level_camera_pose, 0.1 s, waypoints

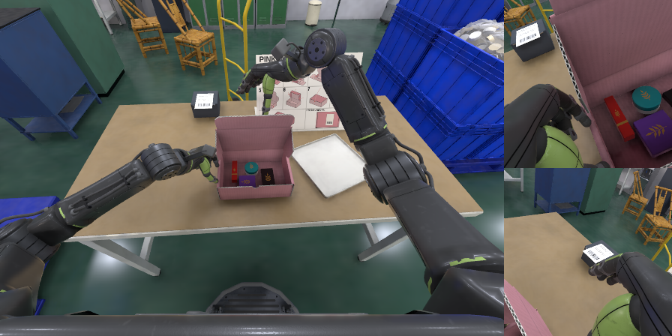R 1 322 482, -38 92 -11, -57 -14 81, 96, tips 14 -12 123, 21 106 124, 4 108 124, -13 109 121, -29 105 102. L -116 506 381, 35 94 1, 3 0 -100, 31, tips 16 -14 124, 16 -75 125, 7 -44 73, -10 -40 64, -22 -39 59. Base. Head 0 52. Camera 1395, 0 79 61, 100 0 0
R500580371462592489443486581096t500500500i500500500m500500500r500500500l500500500 L471627345535594501503500400031t500500500i500500500m500500500r500500500l500500500 B500500500 E500500

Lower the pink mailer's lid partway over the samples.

R501582365464593490444487582096t501499500i500502500r500501499 L471629345534594501503500400035t499501499i499496500l500500499 E501500
